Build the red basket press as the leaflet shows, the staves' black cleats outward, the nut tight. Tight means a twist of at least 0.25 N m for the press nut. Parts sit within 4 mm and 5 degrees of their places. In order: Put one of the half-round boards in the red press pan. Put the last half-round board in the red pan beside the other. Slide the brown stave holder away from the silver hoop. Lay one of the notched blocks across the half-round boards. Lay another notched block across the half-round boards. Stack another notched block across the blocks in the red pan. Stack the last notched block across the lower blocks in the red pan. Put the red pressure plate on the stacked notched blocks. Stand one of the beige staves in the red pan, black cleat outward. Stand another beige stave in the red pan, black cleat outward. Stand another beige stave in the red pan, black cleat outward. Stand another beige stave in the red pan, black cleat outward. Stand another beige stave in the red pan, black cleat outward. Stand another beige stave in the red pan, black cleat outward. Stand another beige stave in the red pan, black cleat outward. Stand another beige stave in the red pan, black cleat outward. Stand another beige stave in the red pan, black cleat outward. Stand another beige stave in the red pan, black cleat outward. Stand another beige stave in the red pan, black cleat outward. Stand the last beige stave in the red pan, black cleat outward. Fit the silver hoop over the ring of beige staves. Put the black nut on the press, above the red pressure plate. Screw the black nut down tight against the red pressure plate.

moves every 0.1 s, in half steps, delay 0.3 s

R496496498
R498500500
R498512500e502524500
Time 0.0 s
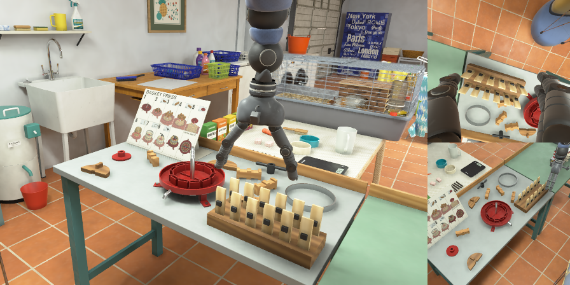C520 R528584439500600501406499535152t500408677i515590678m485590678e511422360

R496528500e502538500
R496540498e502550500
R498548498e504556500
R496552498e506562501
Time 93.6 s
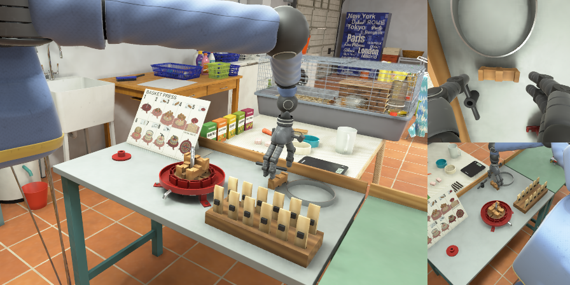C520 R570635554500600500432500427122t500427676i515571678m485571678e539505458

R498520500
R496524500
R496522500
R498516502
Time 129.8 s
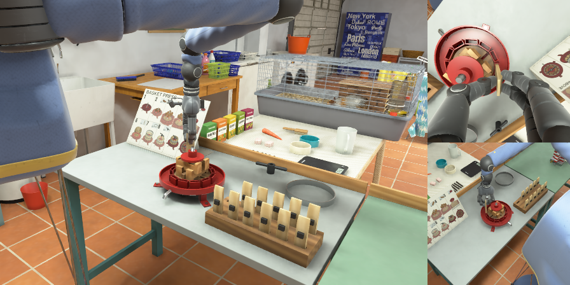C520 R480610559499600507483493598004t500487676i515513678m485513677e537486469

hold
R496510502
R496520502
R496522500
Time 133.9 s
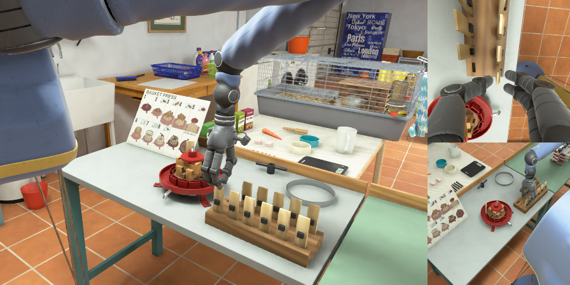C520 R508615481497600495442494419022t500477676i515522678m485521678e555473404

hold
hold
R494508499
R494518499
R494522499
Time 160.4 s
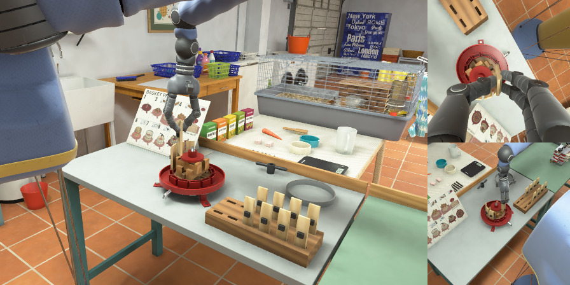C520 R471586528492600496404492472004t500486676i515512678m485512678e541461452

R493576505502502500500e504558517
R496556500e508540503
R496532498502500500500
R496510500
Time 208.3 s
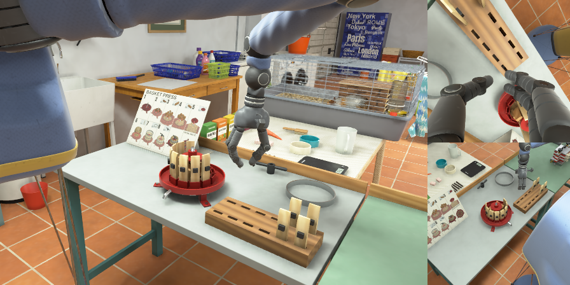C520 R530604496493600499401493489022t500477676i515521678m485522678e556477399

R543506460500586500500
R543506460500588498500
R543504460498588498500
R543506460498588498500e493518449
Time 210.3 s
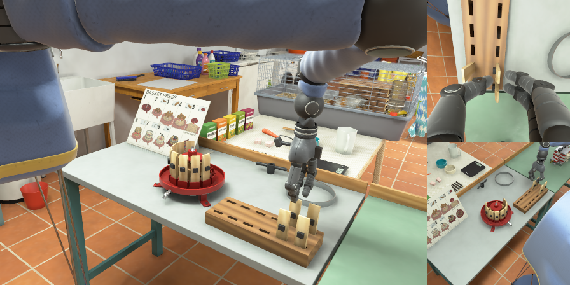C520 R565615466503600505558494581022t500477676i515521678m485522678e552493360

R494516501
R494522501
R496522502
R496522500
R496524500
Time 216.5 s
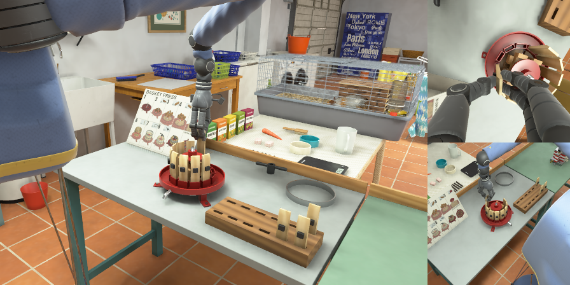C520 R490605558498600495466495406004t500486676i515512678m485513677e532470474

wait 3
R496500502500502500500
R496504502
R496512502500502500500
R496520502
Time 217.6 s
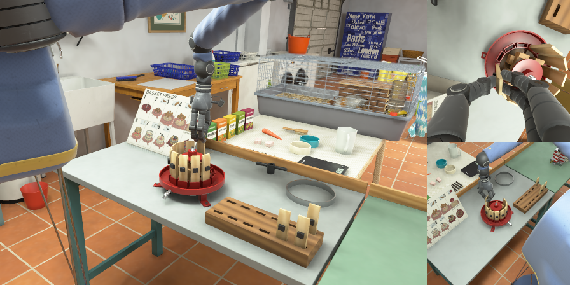C520 R490608559498600495465495407004t500486676i515512678m485513677e532472474

hold
hold
R498508500
R498518500
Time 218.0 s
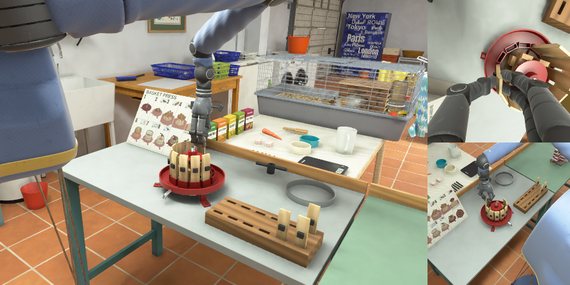C520 R490612559498600495465495407004t500486676i515512678m485513677e532475475

R498522500
R498518502
hold
R496500500
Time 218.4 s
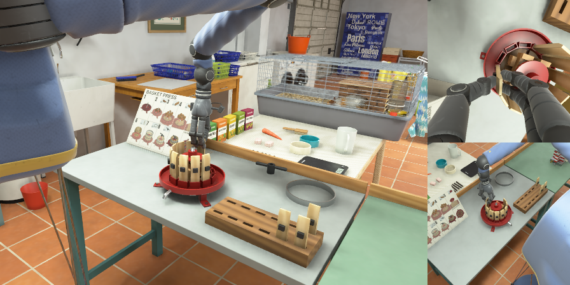C520 R490614558498600495465495407004t500486676i515512678m485513677e532476475

hold
hold
R498496502t500520490i500484493m500484493
R500494504t500507497i500494498m500495498
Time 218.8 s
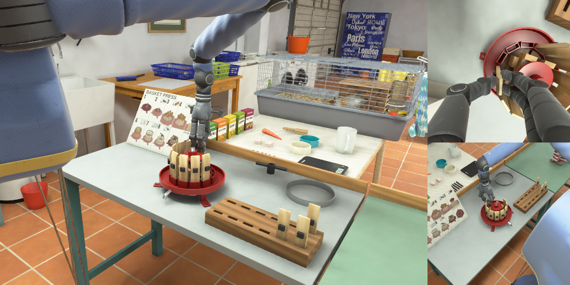C520 R490617558498600495465495407004t500486676i515512678m485513677e532478476

R498490504t500499500i500501500m500501500
R498480502t500498500i500502500m500502500
R498458500t500497500i500503500m500503500
R500436496500504500500t500496500i500504500m500504500
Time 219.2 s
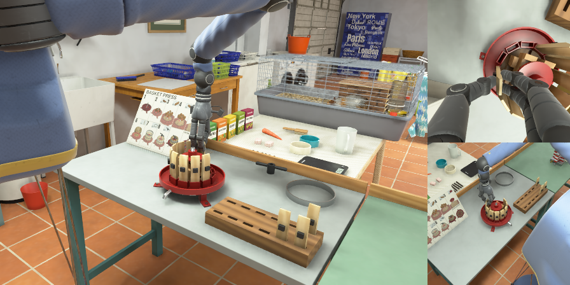C520 R491616559498600495465495407004t500486676i515512678m485513677e532478476

R506424483500516500500t500493500i500507500m500506500e509456471
R514428467498530500500t500495500
R528450445498550500500
R540478424500566500500
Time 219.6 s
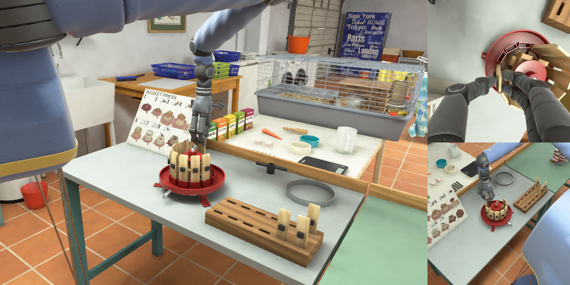C520 R491608559498600496463495407011t500482676i515515678m485516678e533473473

R550498409500578500500e556524395
R553508403498584500500e554530389
R551512403498586500500e548536389
R549512403498586500500e543536386
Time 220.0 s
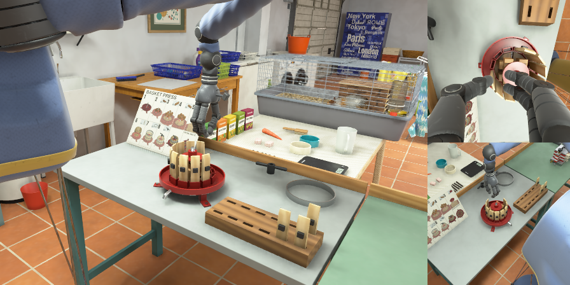C520 R497598548497600497435495424021t500477676i515521678m485521678e540469459

R549512403498588500500e537532381
R551510403500588500500e532530375
R553512403500586500500e523528378
R551512401498586500500
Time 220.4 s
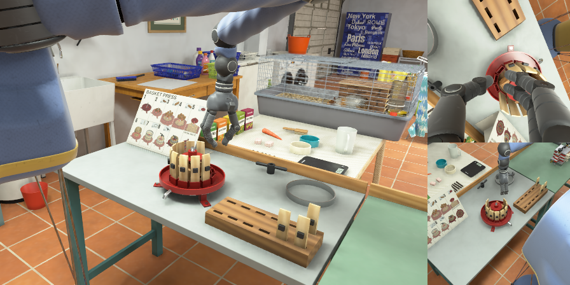C520 R509600527495600499403495476022t500477676i515521678m485521678e550475435

R549510405498586500500
R551510405498588500500
R551512403500586500500e497522381
R551512403500586500500
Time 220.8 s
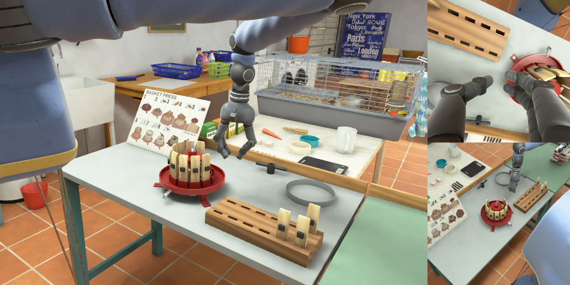C520 R520603507495600502408494539022t500477676i515521678m485521678e556480409

R549510403498586500500
R551508405498586498500e484520388
R551510405498586498500e480518391
R549510405500586500500e475516397
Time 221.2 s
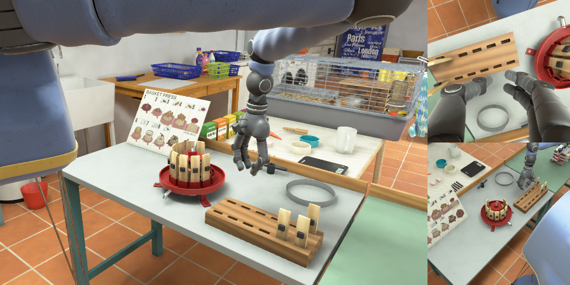C520 R532606486497600505450494586022t500477676i515521678m485521678e556485382

R548512407500584500500
R544516414498576498500
R536522431498560498500
R523520454500542500500
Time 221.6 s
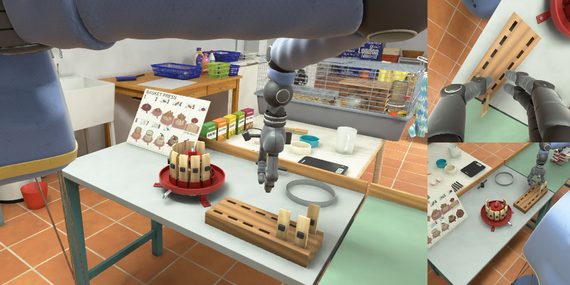C520 R544609466500600506511494599022t500477676i515521678m485521678e552489359

R513514475500524500500
R503508490498510498500
hold
hold
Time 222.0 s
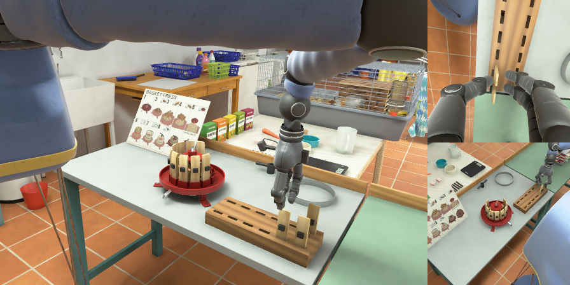C520 R552613451502600505554494584022t500477676i515521678m485521678e547493345

R498496500500500500500
hold
hold
R496498502
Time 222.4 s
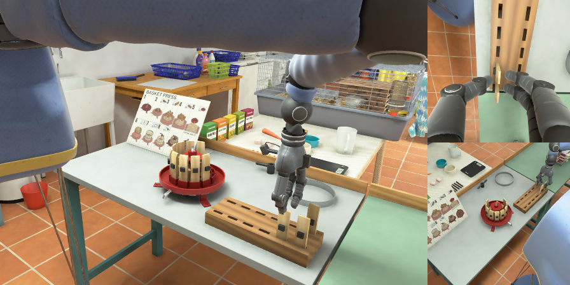C520 R553615450503600505558495581022t500477676i515521678m485521678e547494344

hold
hold
R496506502
R494516503500498500500
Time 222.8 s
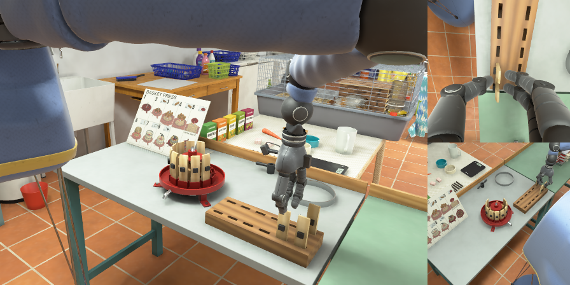C520 R553615450503600505558495581022t500477676i515521678m485521678e547494344

R494522503
R496520502
R498522500e500506502
R498526500
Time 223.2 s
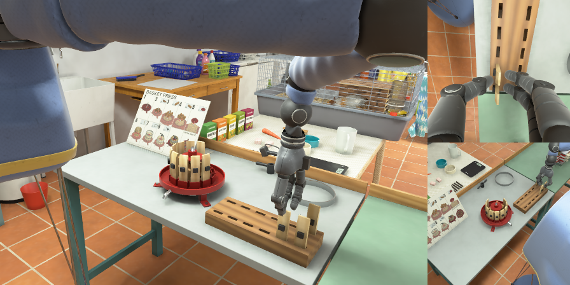C520 R553617450503600505557495582022t500477676i515521678m485521678e547495345

R498522500
R498516502
hold
R496502500
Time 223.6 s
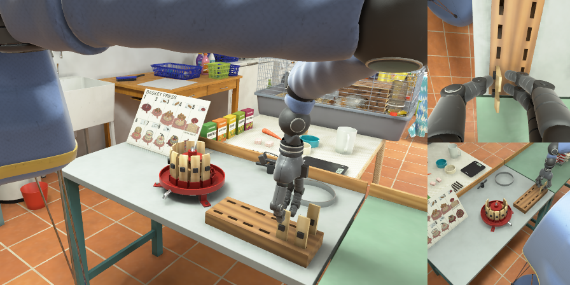C520 R552623450503600504557495582022t500477676i515521678m485521678e548496346

hold
hold
Rt500503500i500496500m500497500
Rt500504500i500495500m500496500
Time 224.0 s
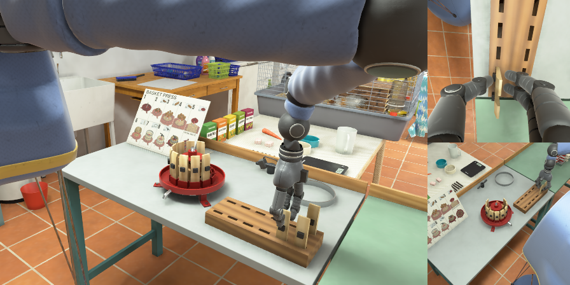C520 R553625450503600505557495582022t500477676i515521678m485521678e548497347

Ri500495500
Rt500504500i500495500m500496500
Rt500504500i500495500m500496500
Rt500504501i500495500m500496501
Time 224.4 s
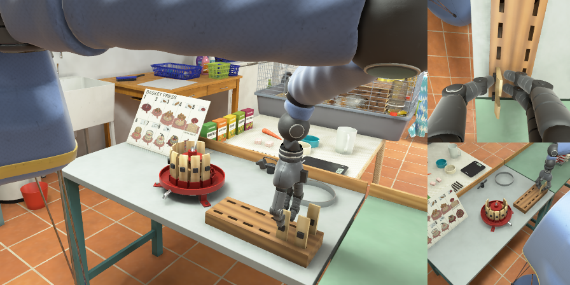C520 R552625450503600505557495582016t500480676i515518678m485518678e548498347

Rt500504501i500494500m500496501
Rt500499500i500499500m500495500
Rt500505498i500495498m500496498
Rt500516492i500488494m500489494
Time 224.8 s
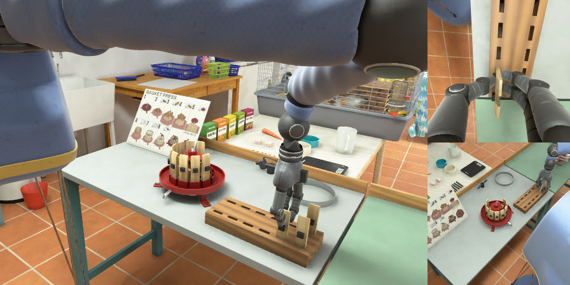C520 R552625450503600505557495582008t500484677i515514679m485515678e548498347

Rt500527486i500480490m500483491
Rt500529484i500478489m500480490
Rt500528485
R498492502t500527486
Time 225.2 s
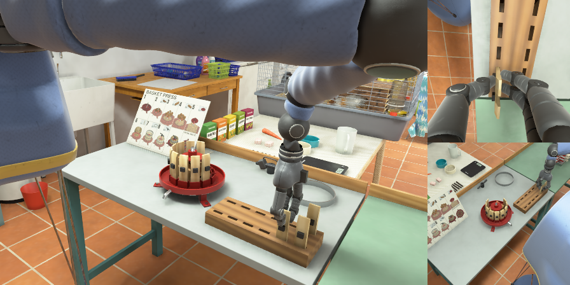C520 R552625450503600505557495582005t500485676i515512678m485512678e548498347

R498486502
R496466502
R496444502
R493420507500494500500e495468491
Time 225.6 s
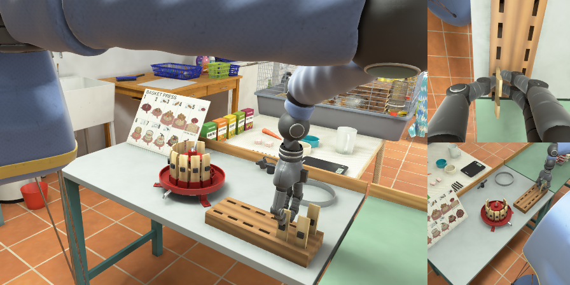C520 R553625450503600505557495582004t500486676i515512678m485512677e548497347

R488408519500486500500e499458506
R475416544498466500500
R464434571498446500500
R454458592498428502500
